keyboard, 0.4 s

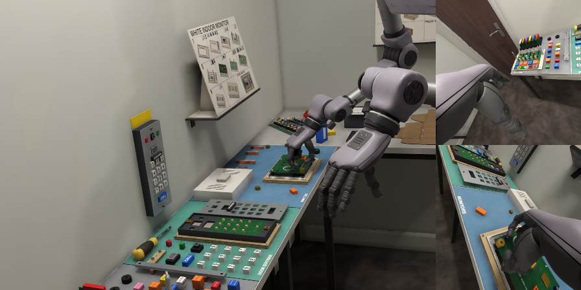R 218 657 1725, 0 100 -1, -97 0 -25, 15, tips 13 26 108, 23 67 109, 5 43 69, -11 40 62, -27 37 57. L 204 423 908, 0 100 0, 93 0 36, 96, tips 15 12 123, 26 -105 124, 5 -106 125, -16 -106 122, -40 -102 103. Base. Camera 706, -3 30 95, 99 11 0

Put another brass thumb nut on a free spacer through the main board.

R> r2 w80 e14 x1 thumb 1 0 0 middle 0 0 2 ring 0 0 2 little 0 0 1
